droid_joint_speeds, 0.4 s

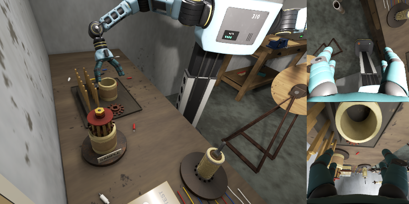R joints 84 139 -113 92 -49 64 -11, 139 -595 985, 45 31 -84, -57 82 -1, 110, tips 19 -63 131, 19 63 131, -19 63 131, -19 -63 131. L joints 121 43 -94 104 -64 101 -28, 421 150 1259, 0 0 -100, 0 -100 0, 112, tips 19 66 131, 19 -66 131, -19 -66 131, -19 66 131. Torso joints 808. Base. Camera 819 -469 1390, -76 13 -63, 7 99 11

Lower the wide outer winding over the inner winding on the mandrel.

[0.16, -0.06, -0.18, -0.35, 0.03, 0.10, -0.22, 0.01, 0.000, 0.000, 0.000, 0.000, 0.000, 0.000, 0.000, 0.000, 0.000, 0.000, 0.000, 0.000, 0.01, -0.01, 0.01, -0.02, 0.01, 0.02, -0.01, 0.00, 0.000, 0.000, 0.000, 0.000, 0.000, 0.000, 0.000, 0.000, 0.000, 0.000, 0.000, 0.000, -0.010, 0.000, 0.000, 0.000]
